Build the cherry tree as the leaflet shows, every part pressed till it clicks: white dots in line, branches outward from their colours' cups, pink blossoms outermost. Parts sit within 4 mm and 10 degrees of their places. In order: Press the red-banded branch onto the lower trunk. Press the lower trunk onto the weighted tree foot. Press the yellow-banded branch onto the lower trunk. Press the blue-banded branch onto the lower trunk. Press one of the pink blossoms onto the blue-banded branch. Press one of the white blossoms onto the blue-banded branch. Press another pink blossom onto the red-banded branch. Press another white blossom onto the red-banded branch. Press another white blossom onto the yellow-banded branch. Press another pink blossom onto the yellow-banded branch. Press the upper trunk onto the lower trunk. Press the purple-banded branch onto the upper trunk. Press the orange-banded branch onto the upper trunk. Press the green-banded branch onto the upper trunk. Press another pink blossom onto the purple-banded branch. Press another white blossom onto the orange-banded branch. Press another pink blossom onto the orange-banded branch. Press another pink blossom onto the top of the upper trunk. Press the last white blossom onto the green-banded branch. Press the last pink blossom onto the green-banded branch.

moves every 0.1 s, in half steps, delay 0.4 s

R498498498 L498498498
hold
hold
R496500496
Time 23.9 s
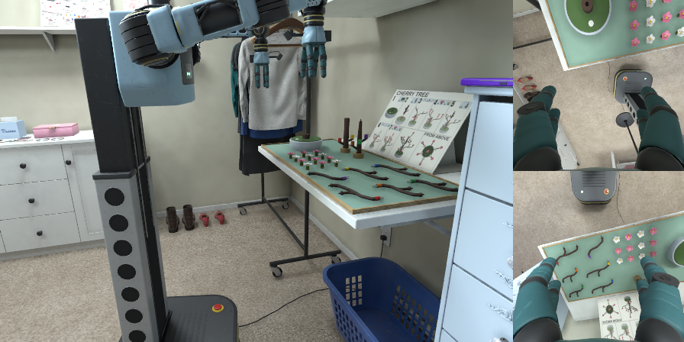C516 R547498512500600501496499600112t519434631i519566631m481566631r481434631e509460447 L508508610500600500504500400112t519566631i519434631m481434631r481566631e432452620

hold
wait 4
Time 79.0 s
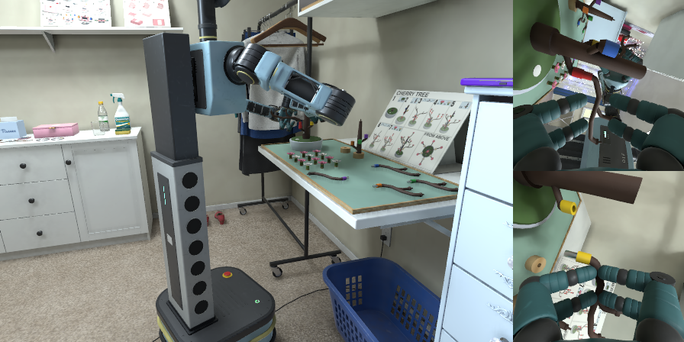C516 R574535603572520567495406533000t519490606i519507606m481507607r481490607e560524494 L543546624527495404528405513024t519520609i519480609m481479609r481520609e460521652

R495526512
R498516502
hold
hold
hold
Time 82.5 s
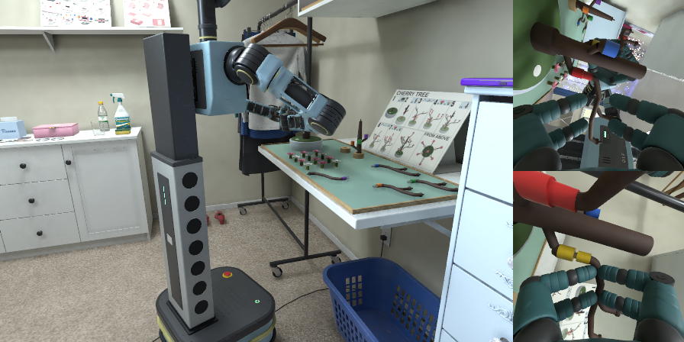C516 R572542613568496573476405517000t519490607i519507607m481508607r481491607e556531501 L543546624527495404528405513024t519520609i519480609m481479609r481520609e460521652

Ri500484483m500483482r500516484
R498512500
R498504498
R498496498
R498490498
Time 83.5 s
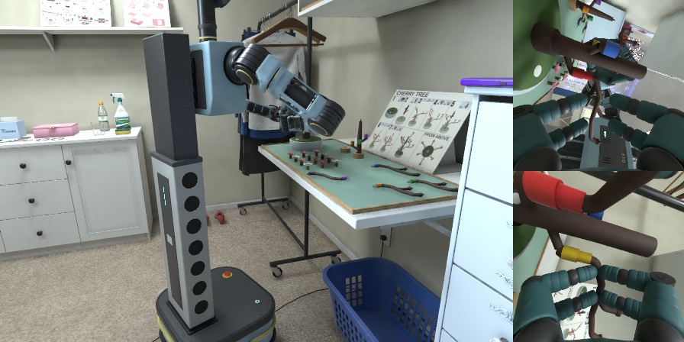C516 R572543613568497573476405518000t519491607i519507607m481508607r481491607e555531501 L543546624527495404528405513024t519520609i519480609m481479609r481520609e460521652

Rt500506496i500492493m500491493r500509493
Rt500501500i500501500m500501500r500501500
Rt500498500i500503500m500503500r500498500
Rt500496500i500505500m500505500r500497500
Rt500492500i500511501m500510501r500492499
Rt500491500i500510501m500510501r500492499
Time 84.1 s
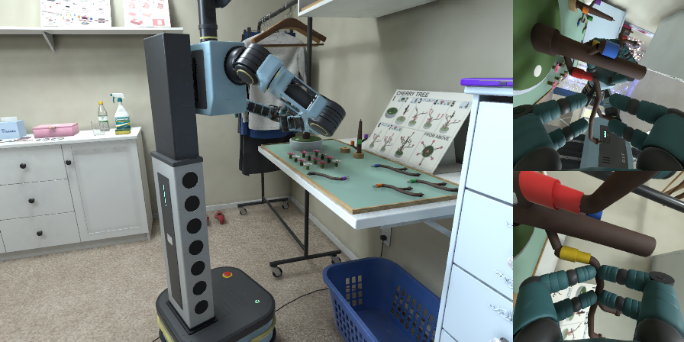C516 R572542613568496573476405517001t519489607i519507607m481508607r481490608e555531501 L543546624527495404528405513024t519520609i519480609m481479609r481520609e460521653

Rt500492501i500508502r500492500 L498500498
Rt500497501m500504501r500496501
Rt500501501m500502501r500499501
Ri500502501r500501501
R489500487 L496490498498500504500
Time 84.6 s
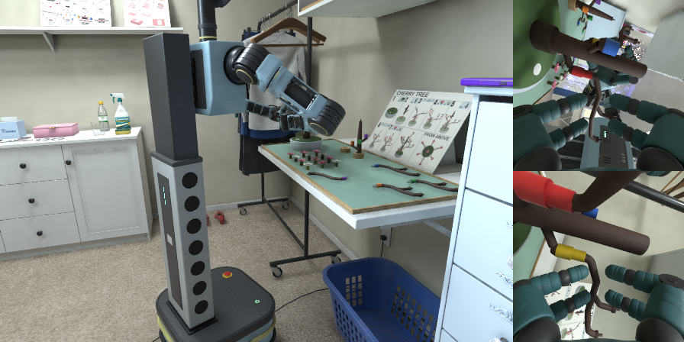C516 R572541613568496573476405517024t519478608i519518608m481518608r481479608e556531501 L543546624527495404528405513024t519520609i519480609m481479609r481520609e460521652

R471502471i500501500 L494478496493502512500
R466508446496502506500r500501500e500494462 L492462494487504523500
R475512425487502513500 L490450494483506531500
R502516414479504519500 L488444491480508537500
R526520413473506525500 L488440491478508539500e489476518
R544524416471508529500 L488438489478508541500
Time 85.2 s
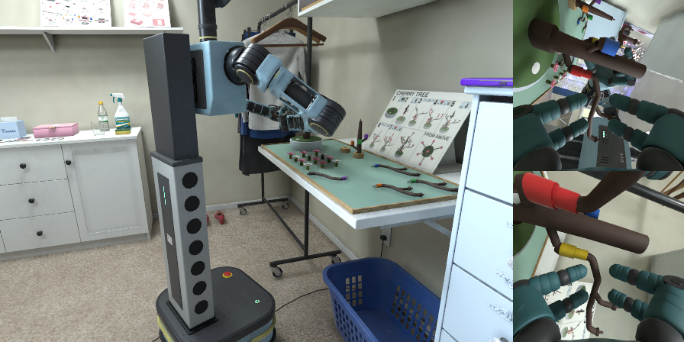C516 R569542610568497573476405518024t519480609i519520609m481520609r481479609e555531497 L543544624527494404532406515024t519520609i519480609m481479609r481520609e459521654

R554524418469508531500 L488440489478508541500
R558524420469508533500 L489440487478508539500
R560522419467506533500 L487440487478510539500
R560522417469506533500 L487442483476510539500
R562524417469506533500 L485444481476510539500
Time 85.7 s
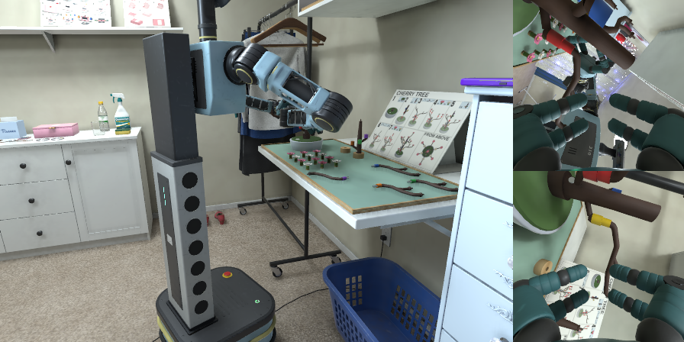C516 R573547593569520569493406534024t519480609i519520609m481520609r481480609e557522481 L541532622525487404558423525024t519520609i519480609m481480609r481520609e455516658

R564524415469508533500 L485446479476508539500
R566524413469508533500 L485448477478508539500
R566526411468508535500 L485452475478508539500
R568528407468508535500 L485454473476508539500
R568528405470506535500 L485458471476508539500
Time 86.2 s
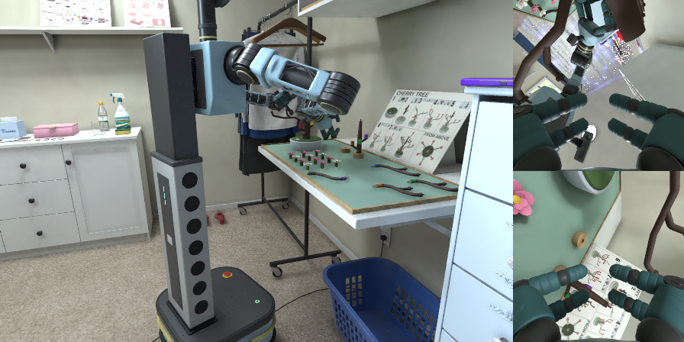C516 R586553575563552558516418555024t519480609i519520609m481520609r481480609e556508467 L538519619524478405580448532024t519520609i519480609m481480609r481520609e451513661

R568528403470506535500 L485460469476510539500
R568528401470506535500 L485462469476510539500e482484509
R568528399470506535500 L483464467476510539500
R567528397470506535500e511494513 L483468467476508539500
R567528397472504537500 L484472465476508539500
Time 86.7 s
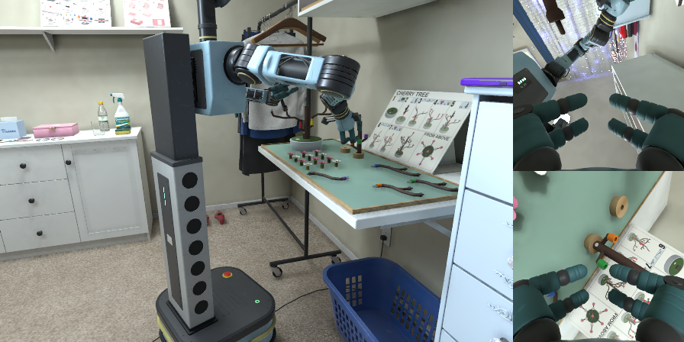C516 R601560554550577540537440571024t519480609i519520609m481520609r481480609e553499461 L536509614526470408592480533024t519520609i519480609m481480609r481520609e446510663

R565528395472504535500 L482474463476508537500
R565528395474504535500 L482478463476510537500
R563528397475504533500 L482484461476510537500
R558526402477504533500 L484490463478510535500
R548522416479504527500 L485494467481508531500
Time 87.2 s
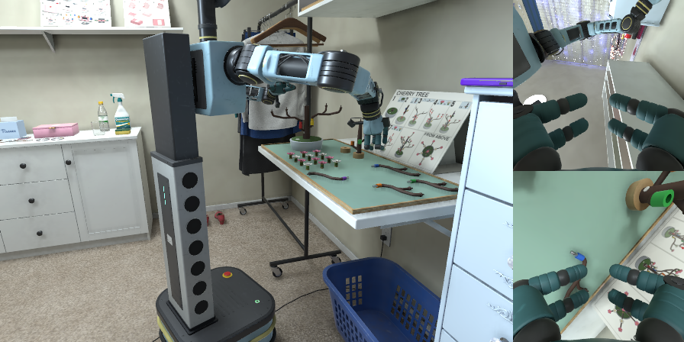C516 R617568530525595518553471579024t519480609i519520609m481520609r481480609e555498463 L533501606531461413595517526024t519520609i519480609m481480609r481520609e441508664

R535518435483502521500 L487496473483506525500
R522512457487502513500 L489498481489504518500
hold
R502500492
R498498498496500498500
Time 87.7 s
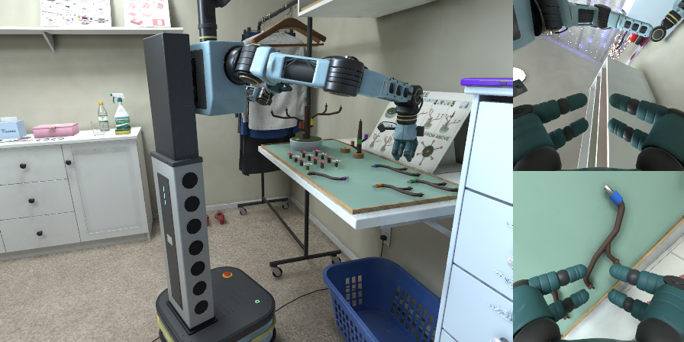C516 R629573509502600503559496581024t519480609i519520609m481520609r481480609e561502473 L530499598536456418588544516024t519520609i519480609m481480609r481520609e438509665

L496498500
hold
hold
hold
R496498502
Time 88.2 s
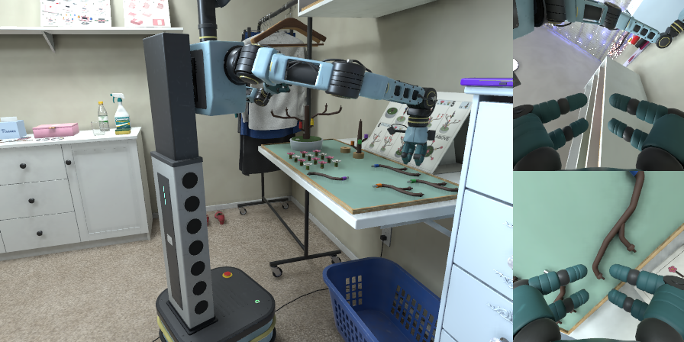C516 R630574507499600500559500580024t519480609i519520609m481520609r481480609e562503476 L530499597537456418587548514024t519520609i519480609m481480609r481520609e437509665

R494498504
hold
hold
hold
R496512502
R496528504502500502500t500503499i500495498m500495498r500505498
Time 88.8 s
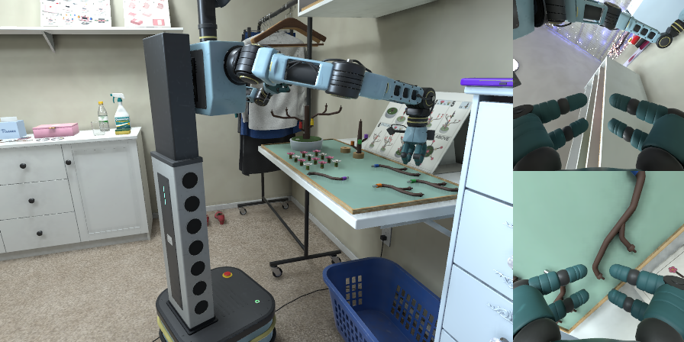C516 R630574507500600499559501580024t519480609i519520609m481520609r481480609e562503476 L530499597537456418587548514024t519520609i519480609m481480609r481520609e437509665

R496542504t500501500i500499500m500499500r500501500
R498548502t500504498i500493497m500493497r500506497
R498542500t500500501i500501501m500501501r500499501
R496532500i500501501r500499501
R496518500
hold
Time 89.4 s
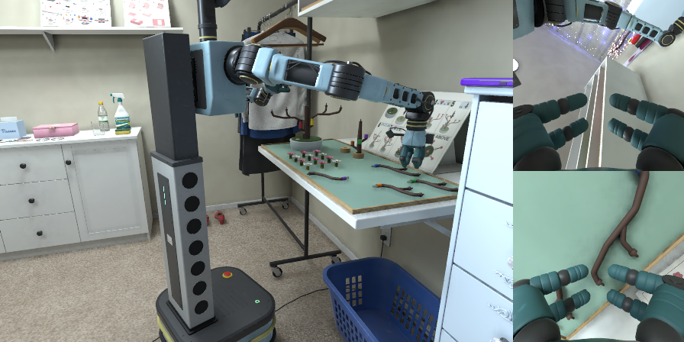C516 R630579507499600500559501580020t519482609i519518608m481517608r481482608e562505478 L530499597537456418587548514024t519520609i519480609m481480609r481520609e437509665

hold
L498500500
hold
Rt500505500i500495500m500496500r500504500
hold
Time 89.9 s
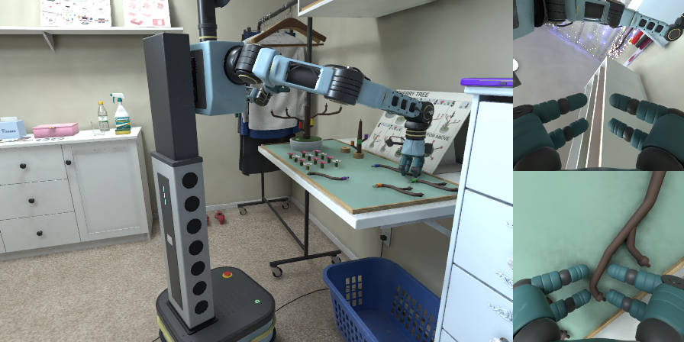C516 R630585507499600500559501580020t519482609i519518609m481517609r481482609e562507480 L529499597537456418587548514024t519520609i519480609m481480609r481520609e437509665

Rm500496500r500505500
Rt500505500i500495500m500496500r500505500
Rt500505500i500501500m500496500r500499500
Rt500505500m500501500
Rt500500499i500499500m500499500r500501500
Rt500501498i500494497m500496497r500506497
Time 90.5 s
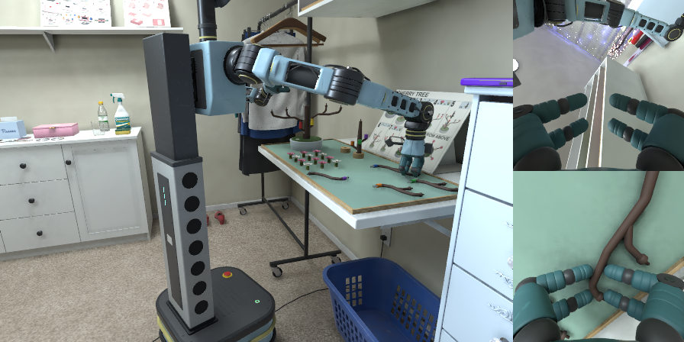C516 R630585508499600500559501580010t519487609i519514609m481514609r481486609e562507480 L529499597537456418587548514024t519520609i519480609m481480609r481520609e437509665

Rt500502497i500490495m500493496r500509496
Rt500504497m500492495r500509495
Rm500493496
Rr500507496
hold
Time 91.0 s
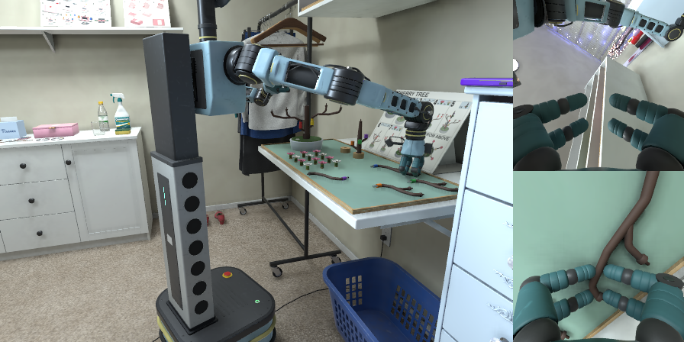C516 R630585508499600500559501580005t519490608i519511608m481512608r481487608e562507480 L529499597537456418587548514024t519520609i519480609m481480609r481520609e437509665

hold
hold
R498500500
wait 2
R498496500 L498500498498500502500
R496474500 L494504490494502508500
R494448502502498500500 L491508482489504516500
R477428513512490503500 L485514469483508525500
R459424526522482505500 L484518461481508533500
R444432538530474507500e482468451 L482520457476510537500
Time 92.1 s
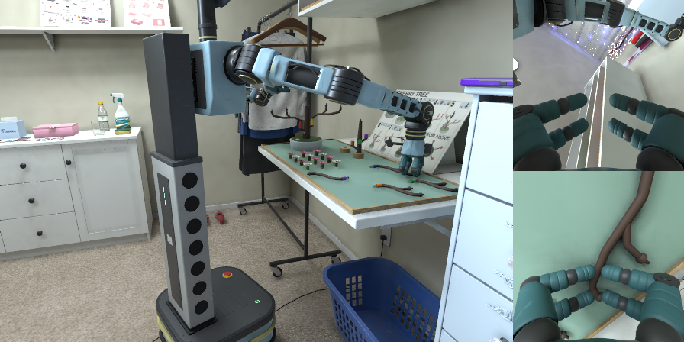C516 R630583508499600500559501580005t519490608i519511608m481512608r481487608e562507479 L529499596538455419586550512024t519520609i519480609m481480609r481520609e437509665

R438442545534472507500 L482522455476510537500
R434450547536472510500 L484522455476510537500
R434454549536472510500 L488522455476512537500
R432456549536470510500 L490524456476512539500e508518492
R432458551536470510500 L492524456476512539500e510518492
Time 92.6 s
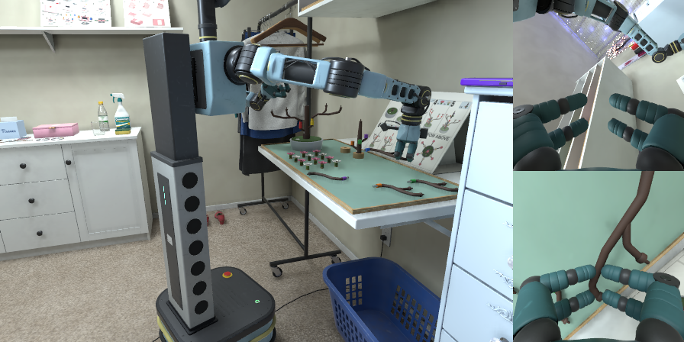C516 R622570513496599514549490587005t519490608i519511608m481512608r481487608e559500469 L527503588544453423573569499024t519520609i519480609m481480609r481520609e436512664

R430460551536470510500 L494526456474512537500e512522491
R430460551536470510500 L498528456474512537500
R428460553538470510500 L502528454474512537500
R428462553538470510500 L506530454476514537500
R426460553538470510500 L510530454476514535500
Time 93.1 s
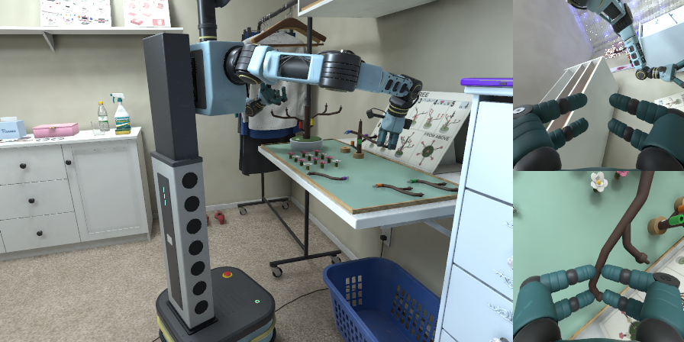C516 R608561524484592536531469590005t519490608i519511608m481512608r481487608e554497461 L526508579551452428550584479024t519520609i519480609m481480609r481520609e437517662

R426460553536470510500 L514530455474514535500
R426462555536470508500 L520530457474514535500
R426462555536470508500 L524530457474516535500
R424462553538472508500 L528530457474516535500
R424462553538472508500 L530528457476516535500
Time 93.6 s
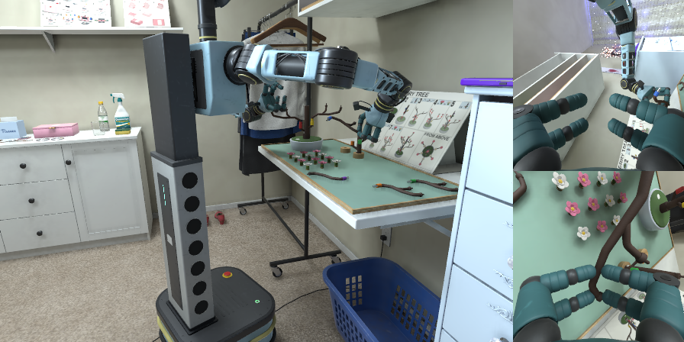C516 R592552536469578554514448584005t519490608i519511608m481512608r481487608e551496458 L528515569556453432523588459024t519520609i519480609m481480609r481520609e442524657

R424462553538472508500 L532526459476516535500
R424462555536470508500 L530524461479514531500
R428464553534472507500t500503498i500495497 L525520469483512525500
R432468547532474507500 L517516477487508519500
R444474538528478507500 L509508488493506512500
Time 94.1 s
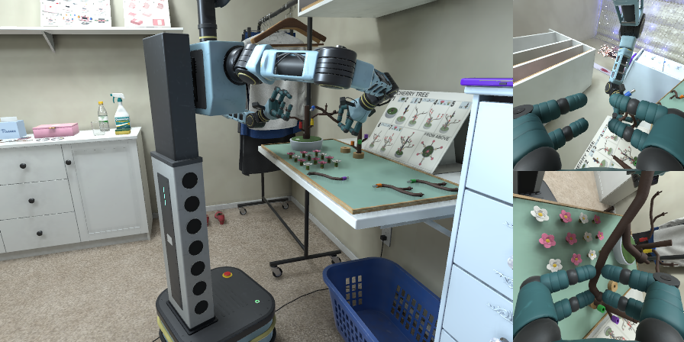C516 R574543549452559565499426567005t519490608i519511608m481512608r481487608e550496457 L536522558560456434492579440024t519520609i519480609m481480609r481520609e451530651

R457478528522484505500
R473486517 L498500500500500502500
hold
hold
L498498500
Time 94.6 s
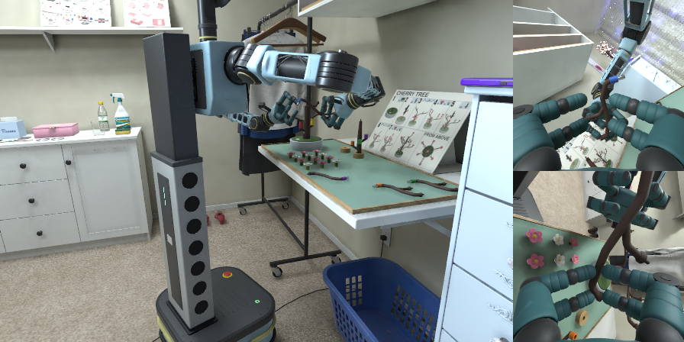C516 R563537557439544566493414551005t519490608i519511608m481512608r481487608e552498460 L539525555561458434480573435024t519520609i519480609m481480609r481520609e456532647

hold
L498498498
L507494486504498496500e516498493
L517490471508496494500
L530482457512496493500
L534480453510496494500
L532480459
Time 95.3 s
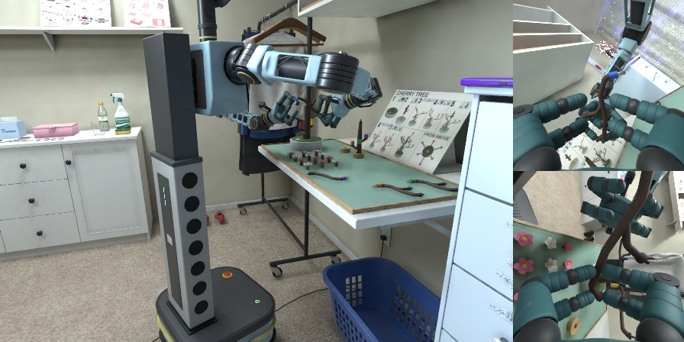C516 R561536558438542566493413549005t519490608i519511608m481512608r481487608e552499460 L539525554562458434480573435024t519520609i519480609m481480609r481520609e456532647

R496498502 L523484471
L511488484
L502494494
hold
hold
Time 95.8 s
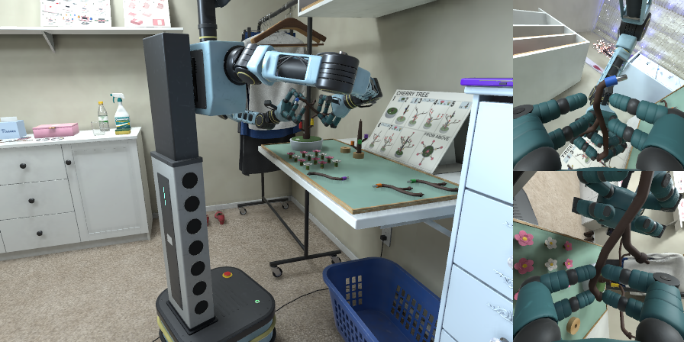C516 R561536558438542566493413549005t519490608i519511608m481512608r481487608e552499460 L547521545562460433484578439024t519520609i519480609m481480609r481520609e463535640

hold
Lt500495500i500505500m500505500r500495500
hold
Lt500495500i500505500m500505500
Lt500495500i500505500m500505500r500495500
Lt500495500i500505500m500505500r500495500
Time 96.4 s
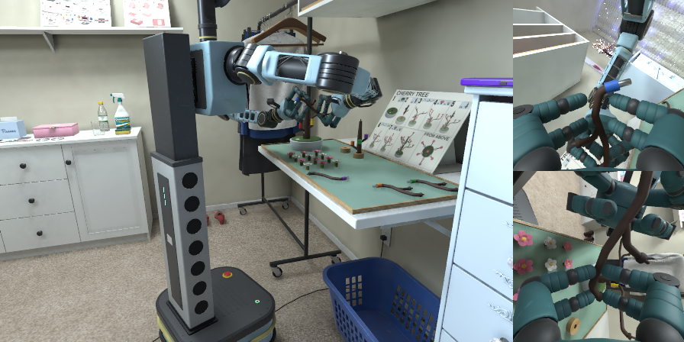C516 R561536558438542566493413549005t519490608i519511608m481512608r481487608e553499460 L547520544562460433484578439020t519517609i519481609m481481609r481518609e463535639

Lt500495500i500505500m500505500
Lt500495500i500505500m500505500r500495500
Lt500498499i500504498m500504498r500497498
Lt500493493i500512490m500512490r500489491
Lt500488488i500518482m500518482r500482483
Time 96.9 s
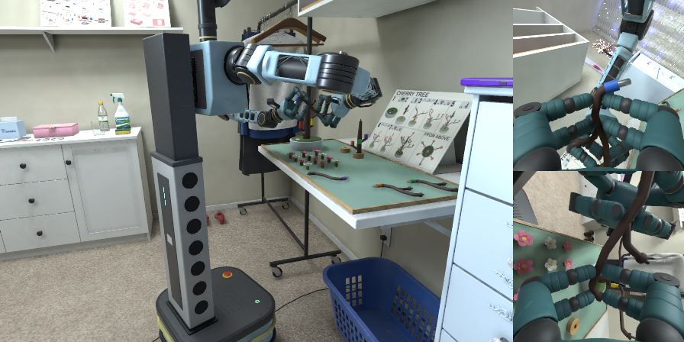C516 R561536558438542566493413549005t519490608i519511608m481512608r481487608e553499460 L547520544562460433484578439007t519511609i519487609m481488609r481512609e463535639

Lt500487487i500520480m500519480r500481481
Lt500488490i500518483m500518483r500482483
hold
Rt500503499r500508495 Lt500489491
hold
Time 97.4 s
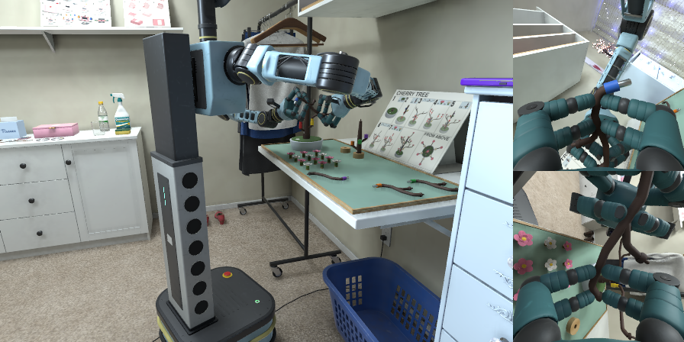C516 R561536558438542566493413549005t519490608i519511608m481512608r481487608e553499460 L547520544562460433484578439003t519509607i519490607m481490607r481510607e463535639

hold
Rt500501499i500497499m500496498r500504498
Rt500500499i500500499m500500499r500499500 L498498500
Rt500498500i500502500m500502500r500498500
Rt500496500i500504500m500504500r500496500
Rt500491500i500508500m500508500r500493500
Ri500508500m500509500r500492500
Ri500505500m500505500r500496500
hold
Rm500499500
hold
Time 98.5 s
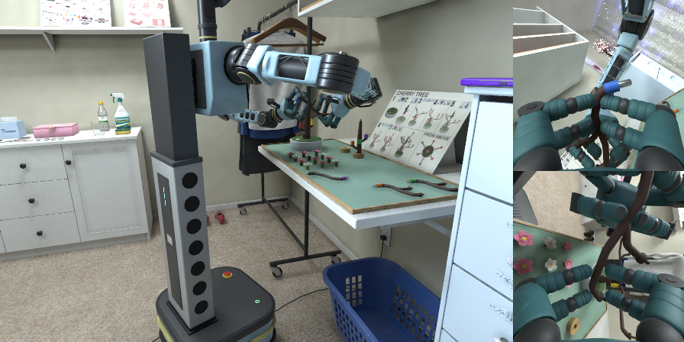C516 R561536558438542566493413549022t519481609i519519609m481520608r481480609e553499460 L548520544562460433484578439003t519509607i519490607m481490607r481510607e464535639

R504494492 L487502511502498498500
R521484475t500500501m500500501 L473506533504496498500
R532474463 L459502562512488499500
R534472459 L454488590518480499500
R525478469 L459476612526474497500
R515486483 L469468623530474495500e401468562
R504494494 L485466625532474495500e415452560
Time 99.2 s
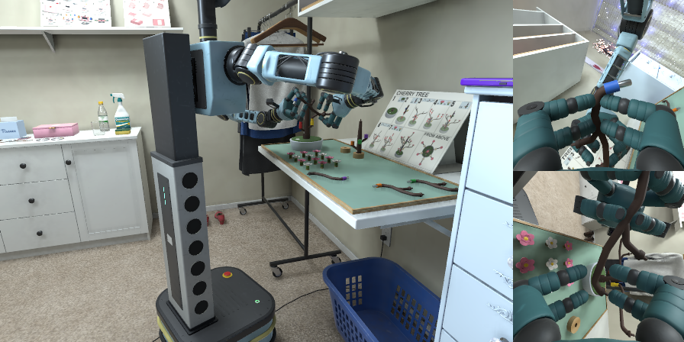C516 R564535556438542566493413549024t519480609i519520609m481520609r481479609e552498459 L545521547563461433486579440003t519509607i519490607m481490607r481510607e458535643

L502466626534476495500e434442555
L514468627534476495500e446438548
L522470627534476495500e458434542
L528476627534474495500e464436534
L532482628534472495500e473438529
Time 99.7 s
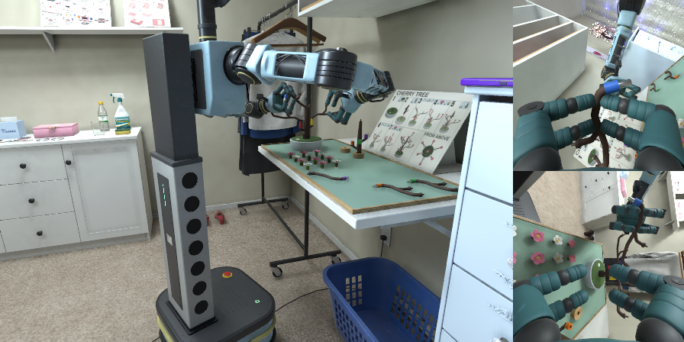C516 R568532551438542566493413549024t519480609i519520609m481521609r481479609e551497458 L539516572575473439496590456003t519509607i519490607m481490607r481509607e438529655

L537488626536472496500e479448521
L539494626536472496500
L539506622536472496500
L541516620536470498500
L543532612538470498500
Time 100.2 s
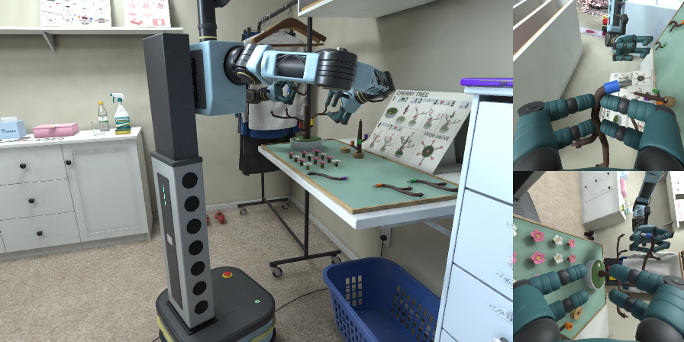C516 R568532551438542566493413549024t519480609i519520609m481521609r481479609e551497458 L546511602585487450505599484003t519509607i519490607m481490607r481509607e430515663

L550548602538470498500
L555566578536474496500
L558580551530476497500
L549584524522480497500
L530576509514486499500
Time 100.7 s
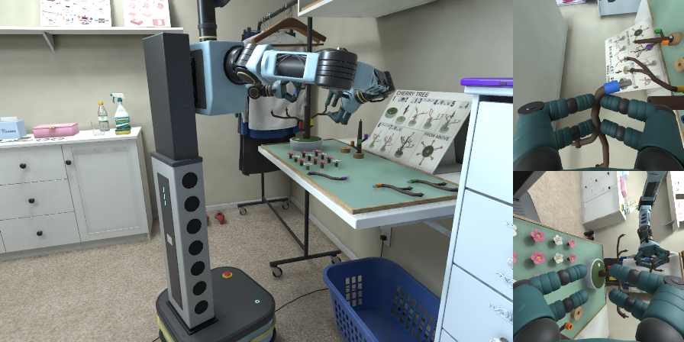C516 R568532551438542566493413549024t519480609i519520609m481521609r481479609e551497458 L555515625593496464508599510003t519509607i519490607m481490607r481509607e430512664

L512556501
hold
hold
hold
hold
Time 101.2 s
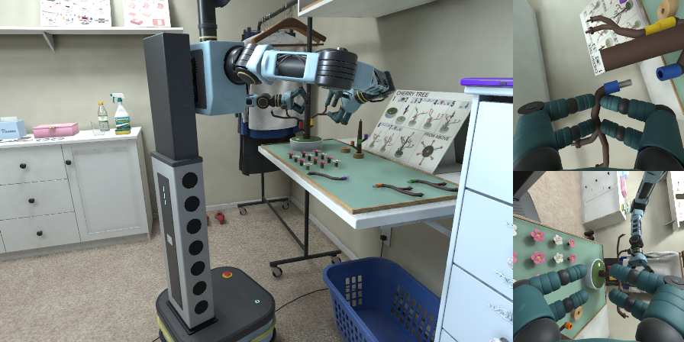C516 R568532551438542566493413549024t519480609i519520609m481521609r481479609e551497458 L566531635597499477508595530003t519509607i519490607m481490607r481509607e436526657

hold
L500504500500498498500
L502510502500498496500
L502514502
L500514500
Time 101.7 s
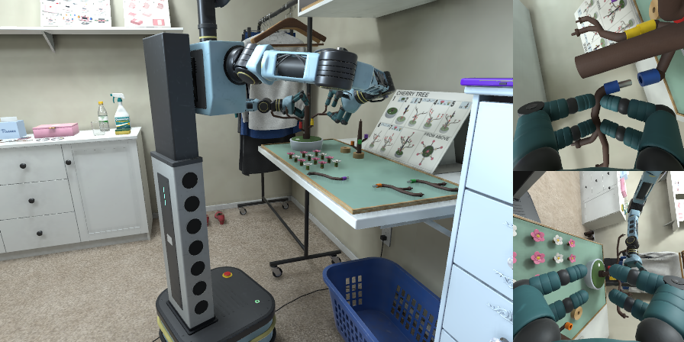C516 R568532551438542566493413549024t519480609i519520609m481521609r481479609e551497458 L566533634598500478507595530003t519509607i519490607m481490607r481509607e436527657

L498514500
L496514500
L496510500
Lt500489492i500518482m500518483r500483484
hold
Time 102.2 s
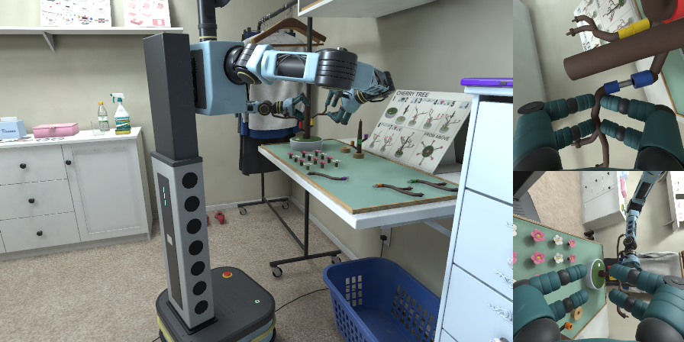C516 R568532551438542566493413549024t519480609i519520609m481521609r481479609e551497458 L567536635598498479509595530003t519509607i519490607m481490607r481509607e437528656

hold
L496500500
L496502500498500500500
L496508500
L498512500
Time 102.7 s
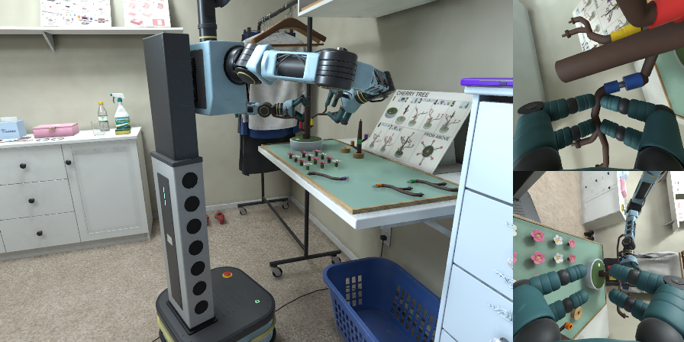C516 R568532551438542566493413549024t519480609i519520609m481521609r481479609e551497458 L566538635598498479508595530003t519509607i519490607m481490607r481509607e437529655

L498514500
L498514500
L496518500
L498522500
L498522498
L498518498t500489491i500519483
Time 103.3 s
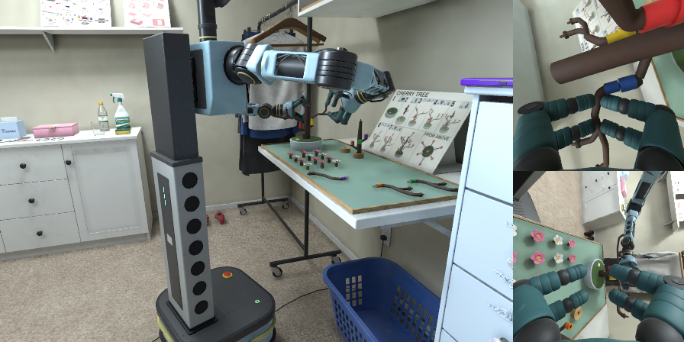C516 R568532551438542566493413549024t519480609i519520609m481521609r481479609e551497458 L566539635598497479509595529002t519508607i519490607m481490607r481509607e437529655

L498512498
L498504498
L498496498
L498492498
L496490498
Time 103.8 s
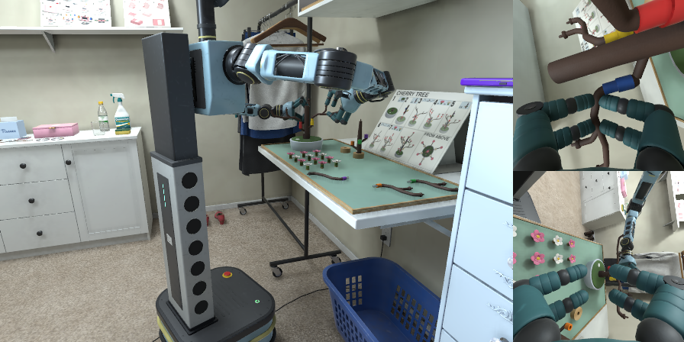C516 R568532551438542566493413549024t519480609i519520609m481521609r481479609e552497459 L566540635598498479509595529002t519508607i519489608m481489608r481509607e438528656

hold
hold
hold
Lt500494495i500510492m500510492r500490492
Lt500499500i500499500m500499500r500499500
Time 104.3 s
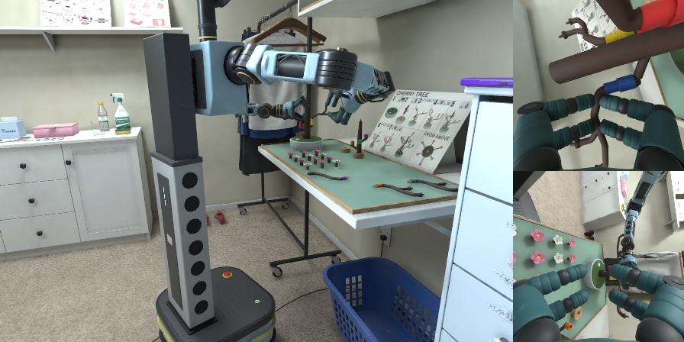C516 R568532551438542566493413549024t519480609i519520609m481521609r481479609e551497458 L566539635598498479508595530002t519508607i519490608m481490608r481509607e437529655

L498494500t500502500i500497500m500497500r500502500
Lt500503500i500495500m500495500r500503500
Lt500508500i500491500m500491500r500508500
Lt500509500m500493501r500508500
Lt500509500i500495501r500508500
Lt500504501r500505501
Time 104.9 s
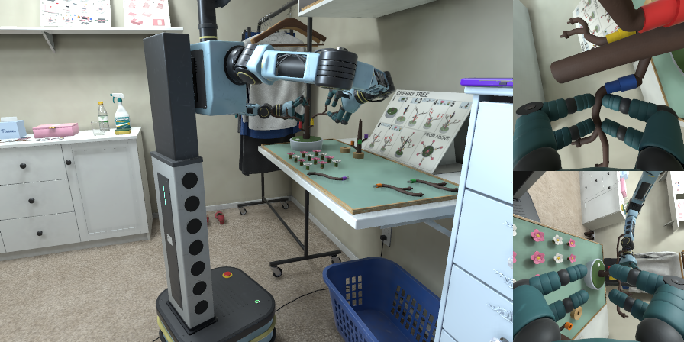C516 R568532551438542566493413549024t519480609i519520609m481521609r481479609e551496458 L566538635598497479509595530010t519513608i519487608m481486608r481513608e437529655

Lt500500501r500501501
hold
L482500501
L458502508r500499500
L436496509496502504500
